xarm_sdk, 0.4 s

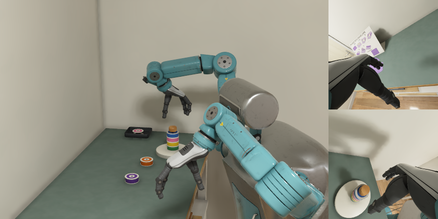R 242 -558 188, 0 0 -100, -98 -19 0, 90, tips 15 -6 125, 21 99 125, 4 99 126. L 454 150 205, 0 0 -100, -100 0 0, 96, tips 15 12 123, 21 -106 124, 4 -106 125. Base. Camera 808 1217 773, -27 -92 -29, -96 28 -1
right.set_servo_cartesian([241.9, -558.2, 187.8, -179.8, -0.2, -78.9])
right.set_gripper_position(800)
right.move_thumb(15.1, -6.1, 124.6)
right.move_index(21.4, 99.3, 125.3)
right.move_middle(4.3, 99.2, 125.6)
left.set_servo_cartesian([453.5, 149.6, 204.6, 179.9, 0.0, -90.0])
left.set_gripper_position(850)
left.move_thumb(15.2, 12.0, 123.1)
left.move_index(21.2, -105.7, 124.2)
left.move_middle(4.1, -106.2, 125.3)
base.move(0.0, 0.0, 0.0)

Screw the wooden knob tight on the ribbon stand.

right.set_servo_cartesian([236.8, -537.8, 212.6, -179.8, -0.4, -49.2])
right.set_gripper_position(798)
right.move_thumb(15.3, -6.5, 124.5)
right.move_index(21.4, 99.6, 125.3)
right.move_middle(4.4, 99.8, 125.7)
base.move(0.0, 0.1, 0.0)
